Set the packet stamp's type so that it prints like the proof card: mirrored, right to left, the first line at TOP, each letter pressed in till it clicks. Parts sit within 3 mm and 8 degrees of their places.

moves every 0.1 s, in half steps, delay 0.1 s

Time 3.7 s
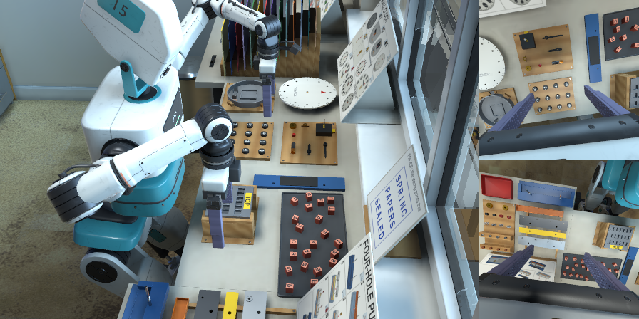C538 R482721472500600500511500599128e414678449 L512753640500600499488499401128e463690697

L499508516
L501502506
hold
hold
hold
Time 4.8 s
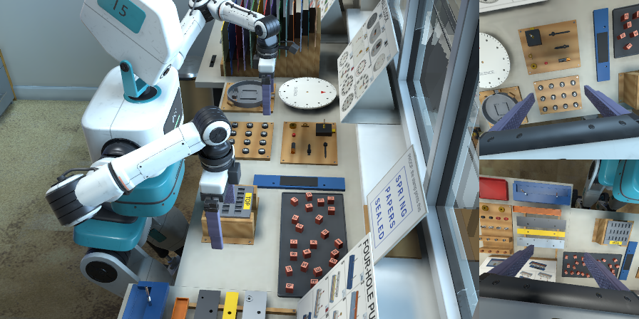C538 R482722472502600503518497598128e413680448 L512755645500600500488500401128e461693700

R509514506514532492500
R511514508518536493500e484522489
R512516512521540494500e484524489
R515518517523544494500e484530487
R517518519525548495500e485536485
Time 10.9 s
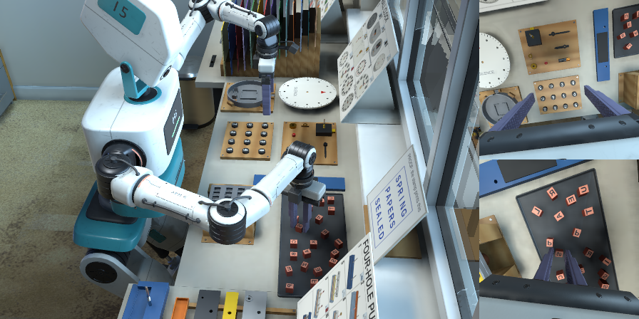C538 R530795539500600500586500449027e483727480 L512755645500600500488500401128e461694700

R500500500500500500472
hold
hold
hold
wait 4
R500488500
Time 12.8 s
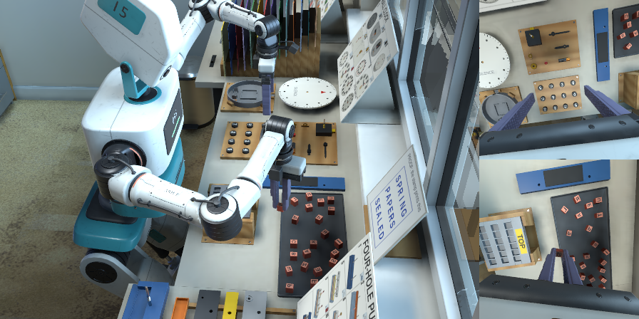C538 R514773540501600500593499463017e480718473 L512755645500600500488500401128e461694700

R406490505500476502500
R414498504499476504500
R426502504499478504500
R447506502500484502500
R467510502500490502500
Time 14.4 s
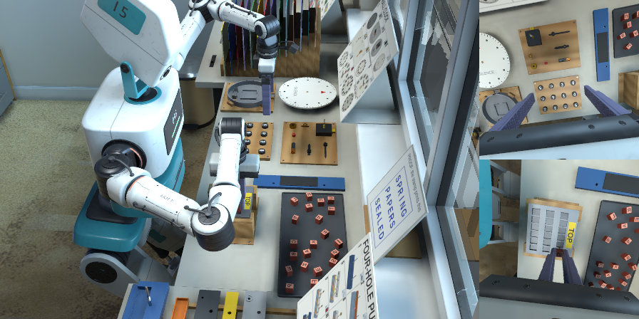C538 R486775541500600500599500489017e476720468 L512755645500600500488500401128e461694700

R500512498
R500510500
R498510500
R498510500
R500510500
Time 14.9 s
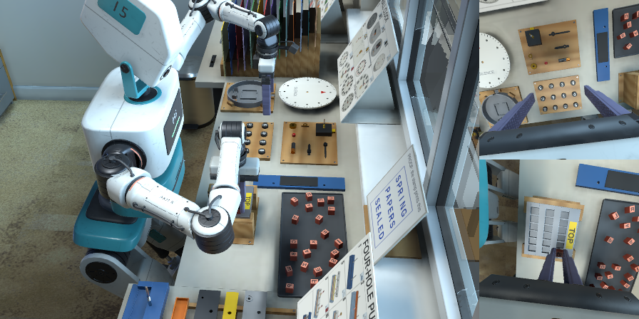C538 R486778541500600500599500489017e476721468 L512755645500600500488500401128e461694700

R500510500
R500514500
R500516500
R500516500
hold
hold
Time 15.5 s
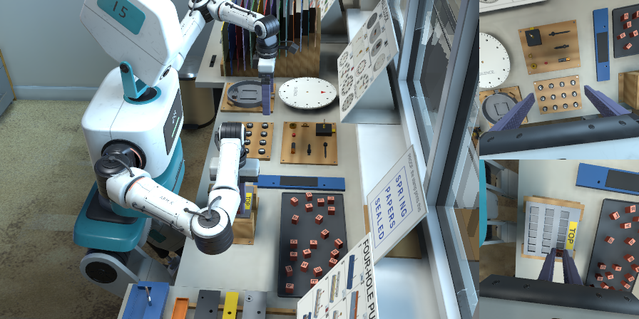C538 R486778541500600500599500489018e476722468 L512755645500600500488500401128e461694700

R500508500
R500504500500500500510
R500502500500500500507
hold
hold
R500498500
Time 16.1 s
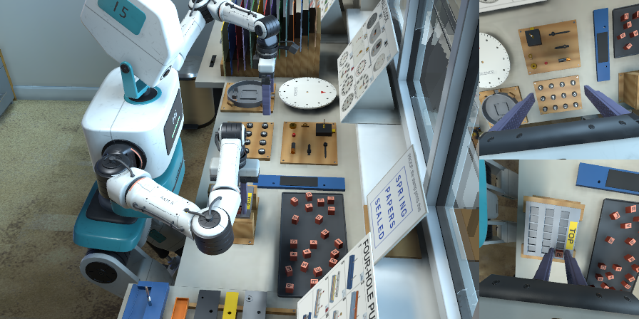C538 R486779541500600500599500489028e476722468 L512755645500600500488500401128e461694700

R500482500
R502466498500502500503
R505468493500514500500
R509478485500532500500
R518490469500558500500e479486472
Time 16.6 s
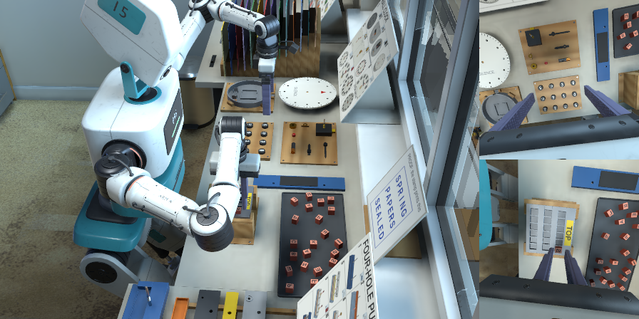C538 R487773540500600500598500482028e476719467 L512755645500600500488500401128e461694699

R529498455500578500500
R532500447500586500500
R533502445500588500500
R533502443500588500500
R533504445500588500500
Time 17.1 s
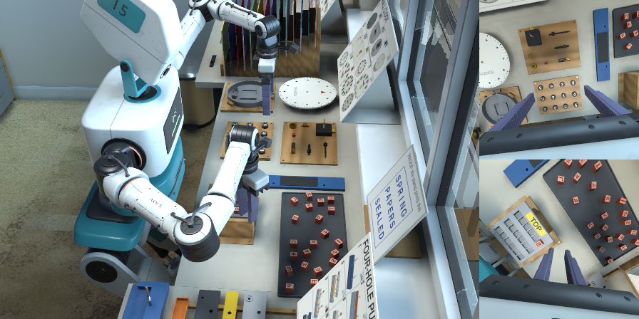C538 R495772527500600500559500419028e468718459 L512755645500600500488500401128e461693700

R535506445500588500500
R535508445498586500500 L500500500
R533512445498586500500
R533516445500588500500e473496481
R533518443500588500500e477496483
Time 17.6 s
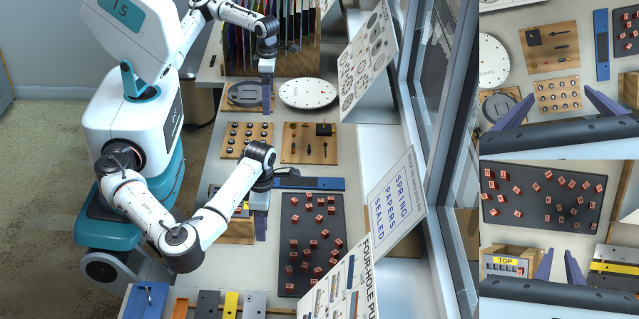C538 R503774512499600500480500402028e461719452 L512755645500600500488500401128e461693700

R533518443498586500500e482508486
R533520445498586500500e484510489
R533524445498588498500e485508491
R535524445498588498500e487504492
R532526447500586500500e491506494
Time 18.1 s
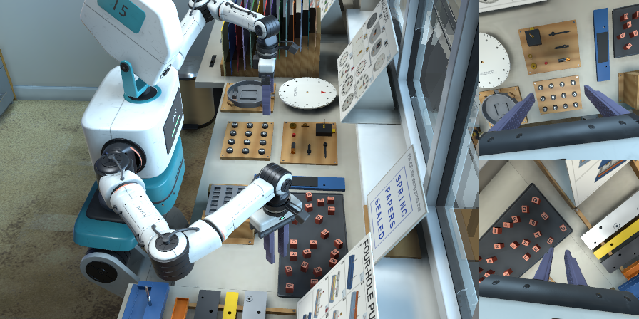C538 R512780496500600500414500449028e455720449 L512755645500600500488500401128e461693700

R530524451500584500500
R526520458498580500500
R518514471498560500500
R512510482500536500500
R506516491500516498500
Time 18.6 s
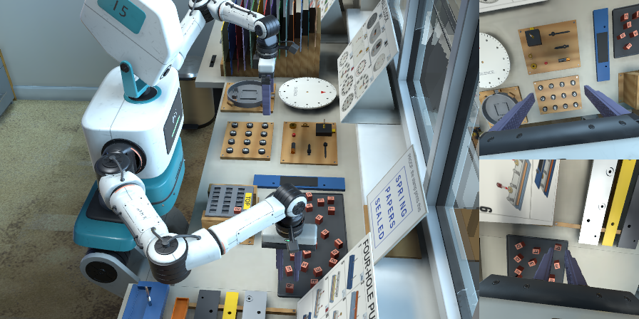C538 R519786485499600500401499515028e454722448 L512755645500600500488500401128e461693700

R500524498
hold
R500506500
hold
R500500500
R500500500
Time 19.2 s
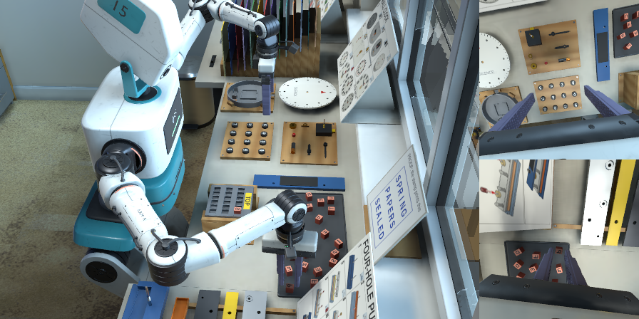C538 R519789485500600500402500519028e454723448 L512755645500600500488500401128e461693700

R500508500
R500518498
R500522498
R500522498
R500516500
R502510500
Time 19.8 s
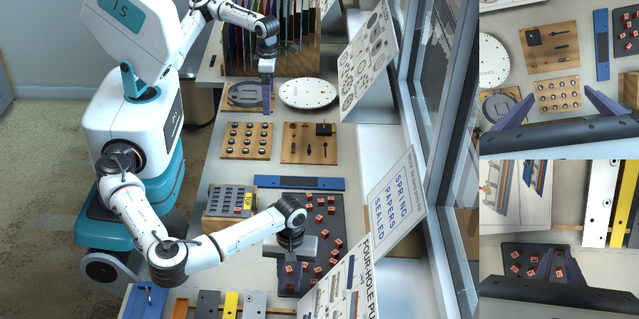C538 R519793484500600500402500519028e454725448 L512755645500600500488500401128e461693700

hold
hold
R500500500500500500472
hold
hold
hold
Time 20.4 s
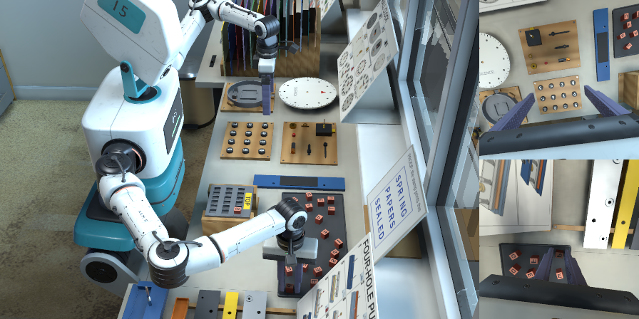C538 R520795484500600500402500519027e454725448 L512755645500600500488500401128e461693700

hold
hold
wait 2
R500488500
R498476500
R500462502
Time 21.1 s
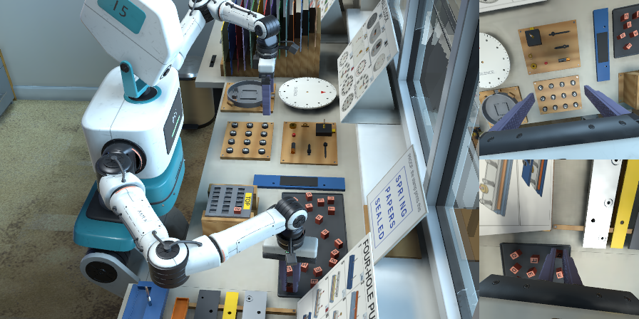C538 R520793484500600500402500519017e454725448 L512755645500600500488500401128e461693700

R500456502500498502500
R497462507500486502500
R490470519500468500500
R481472535500442500500
R472470550500422500500
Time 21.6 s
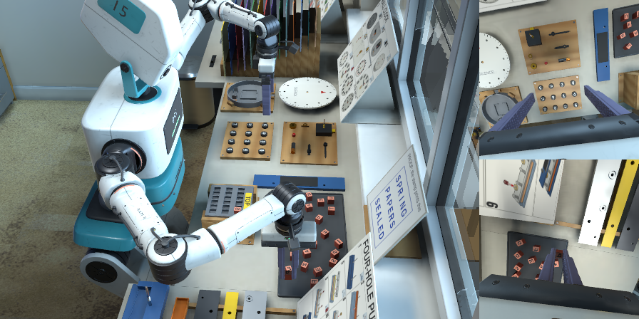C538 R518783487500600500400500501017e454722448 L512755645500600500488500401128e461693700

R469470557500414500500
R468470561500412500500e513486507
R466472561500412502500e518482514
R466474561500414502500
R468476561502414500500
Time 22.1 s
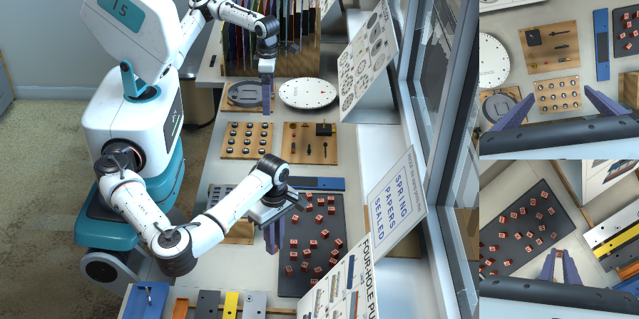C538 R509775503500600499431500428017e457718450 L512755645500600500488500401128e461693700

R469476559502412500500
R467482559500412502500
R466486561500412502500
R466488561502414500500
R468492561502414500500
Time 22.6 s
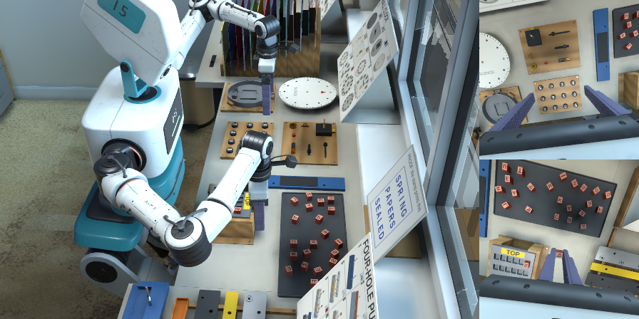C538 R501770520500600499507499400017e464717455 L512755645500600500488500401128e461693700

R468496561500412500500e533492533
R466498561500412500500
R466498561502414500500
R469500559502414502500
R472502554500414502500
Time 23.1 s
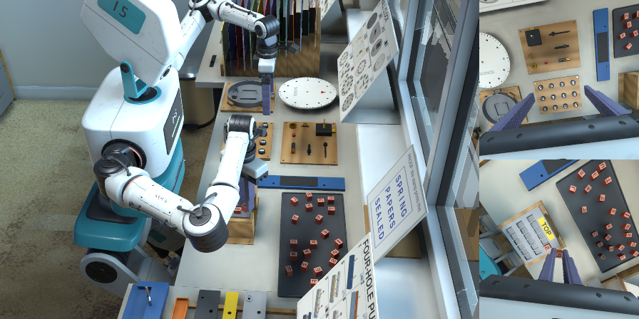C538 R492769537500600500579500438017e473716464 L512755645500600500488500401128e461694700

R475502546500420500500
R482506533502442500500
R488514520502464500500
R494520509502484500500
R500522502500496500500
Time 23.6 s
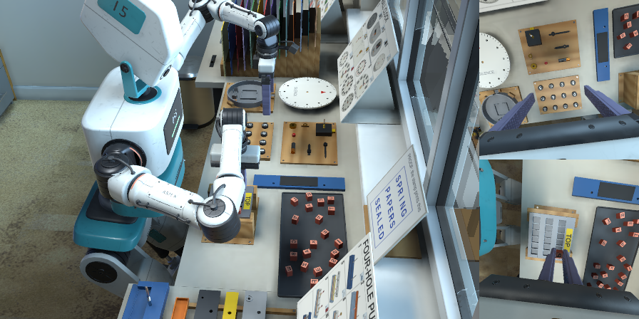C538 R487771546500600500599500489017e479718473 L512755645500600500488500401128e461694700

R500520498
R500516500
hold
hold
R500500500
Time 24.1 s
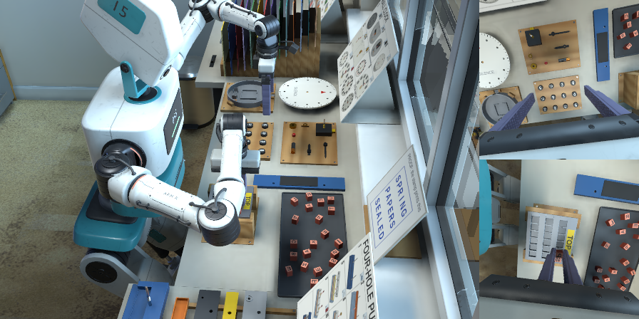C538 R487775546500600500599500489018e479721472 L512755645500600500488500401128e461694700

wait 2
R500504502
R499506504
R500508502
R500510500
R500510500
R500510500
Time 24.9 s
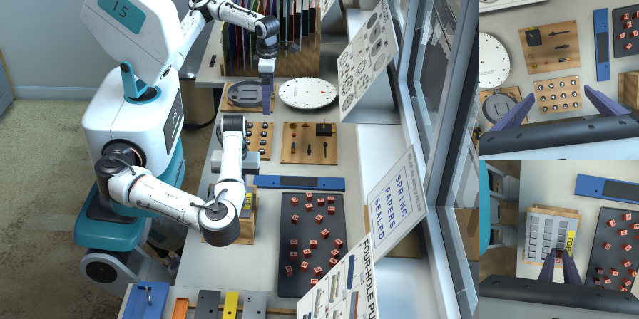C538 R487777547500600500599500489018e480721473 L512755645500600500488500401128e461694700

R500510500
R500510500
R500512500
R500516500
hold
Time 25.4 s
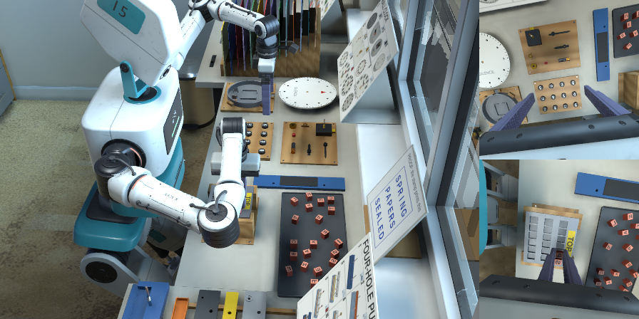C538 R487778546500600500599500489018e479722473 L512755645500600500488500401128e461694700

hold
R500508502
R500504502500500500510
R500502502500500500507
hold
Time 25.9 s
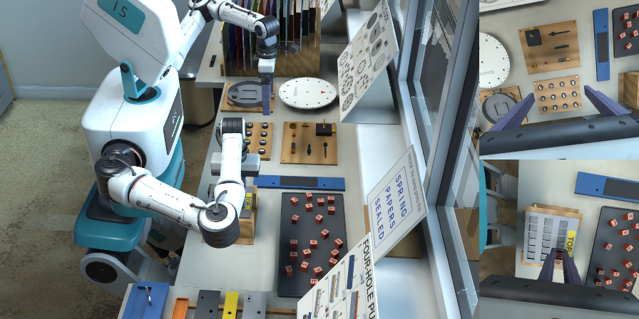C538 R487778546501600500599499489018e480722473 L512755645500600500488500401128e461694700

hold
hold
hold
R500496498
R500482498
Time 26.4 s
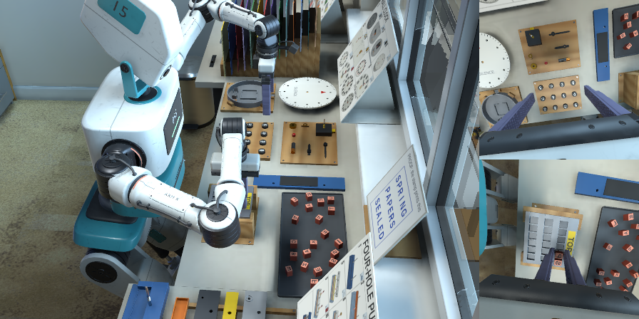C538 R487779547500600500599500489025e480722473 L512755645500600500488500401128e461694700

R502466498500498500503
R514468499500492500500
R532478494500486500500
R562490485500476500500
R587498480500466500500
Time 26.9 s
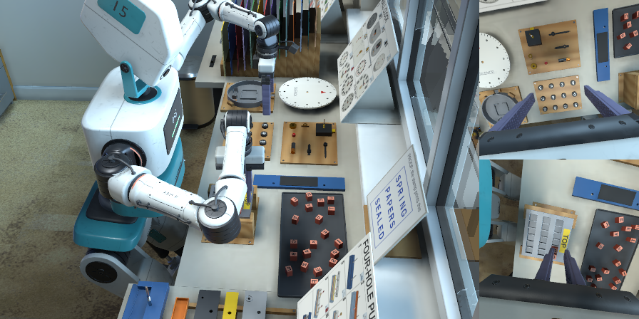C538 R492772545500600500600500497028e480719473 L512755645500600500488500401128e461694700

R600504478500462500500e503500505
R604510477500462500500e506498511
R606518475500462500500
R608526476500462498500
R608534477500462498500
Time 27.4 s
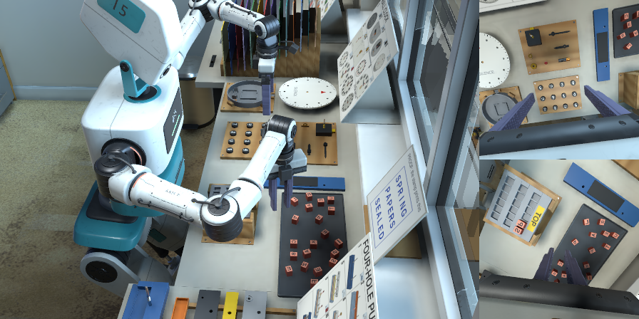C538 R519774539499600500595501532028e481720475 L512755645500600500488500401128e461693700

R606540477498462498500
R595540479499462496500
R583536483501466496500
R559528489501474496500
R536520492499484496500
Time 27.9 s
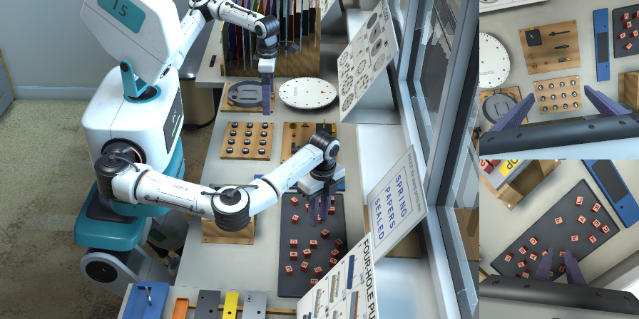C538 R544784533499600501579501561028e486723485 L512755645500600500488500401128e461693700

R517522497498492498500
R506524501
R502518500
hold
hold
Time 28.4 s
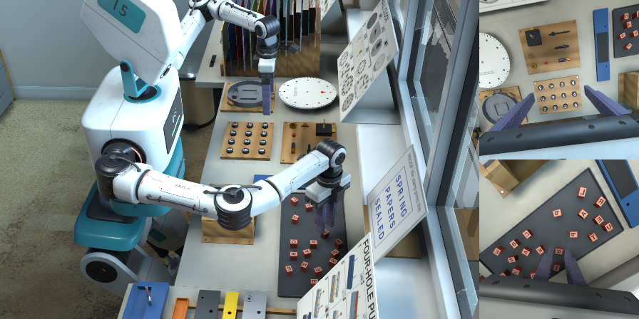C538 R547789532500600500575500566028e487725488 L512755645500600500488500401128e461693700

hold
R500508500
R498518502
R498524502
R500522500
R500516500
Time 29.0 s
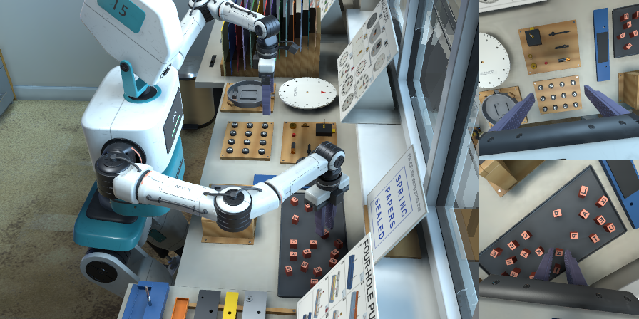C538 R547792532500600500575500566028e487726488 L512755645500600500488500401128e461693700

R500510500
hold
hold
R500500500500500500472
hold
hold
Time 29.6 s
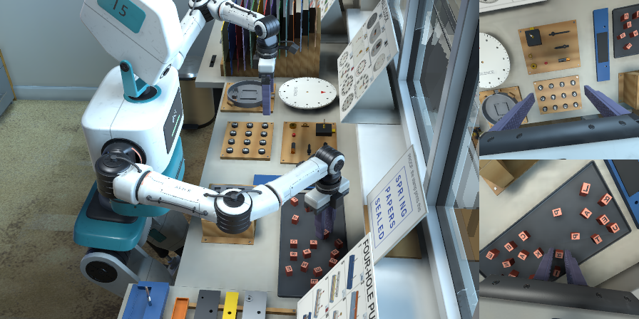C538 R547795532500600500575500566028e487727488 L512755645500600500488500401128e461693700

hold
hold
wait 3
R500488500
R500476500
R500462500
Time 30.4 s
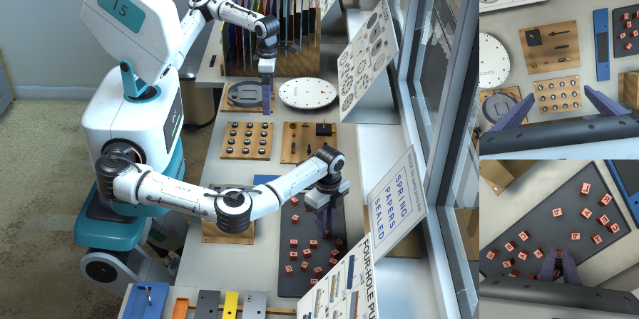C538 R547794532500600500575500566017e487727488 L512755645500600500488500401128e461693700

R498456502500502500500
R487458504500508500500
R468462508500514500500
R439460519500524500500
R414454527500534502500
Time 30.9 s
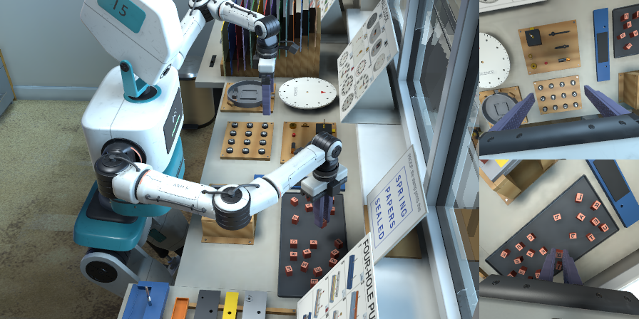C538 R544783533500600500579500561017e486722486 L512755645500600500488500401128e461693700

R401454530502538502500
R395458529502538502500
R394464531500538502500
R394472533500538502500e489466482
R394482531501538504500e492466488
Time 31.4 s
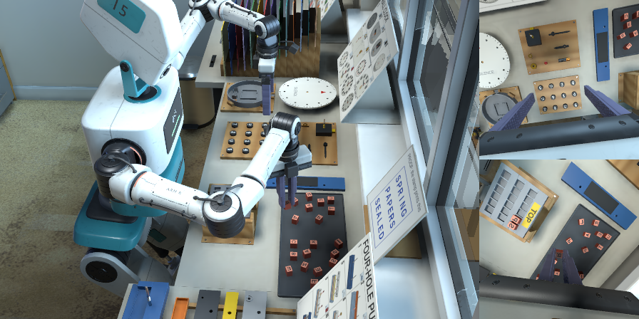C538 R518772541502600500595499531017e482719477 L512755645500600500488500401128e461693700

R394492531501538504500e495480493
R405498529502538502500
R418500525500534502500
R442506518502526502500
R465514512502516502500
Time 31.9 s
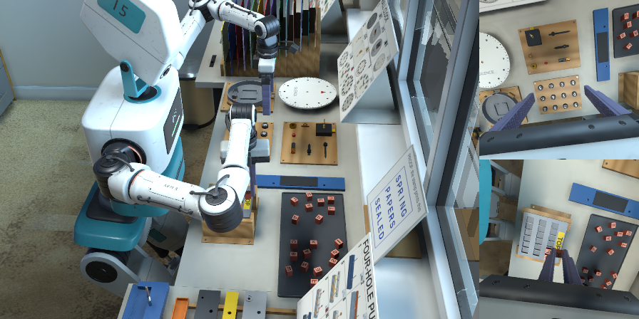C538 R492769549501600500600499497017e481713476 L512755645500600500488500401128e461693700

R484522507
R495524503
R500520500
R500516500
hold
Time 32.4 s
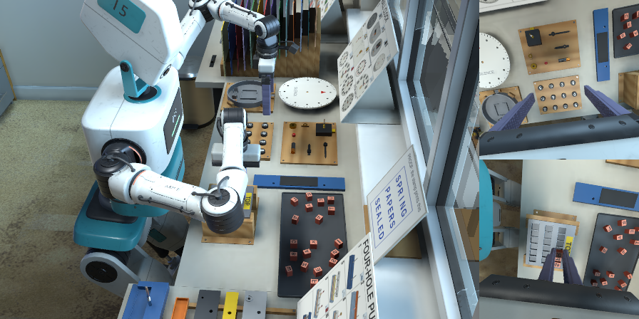C538 R487774551500600500599500490017e482715476 L512755645500600500488500401128e461693700

hold
hold
R500502500
R500506500
R500508500
R500510500
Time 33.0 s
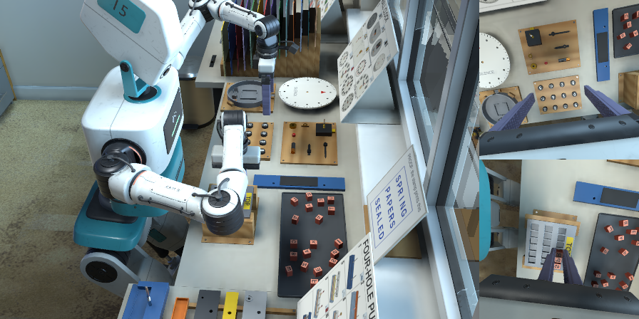C538 R487776551500600500599500490018e482716476 L512755645500600500488500401128e461693700

R500510500
R500510500
R500510500
R500510500
R500512500
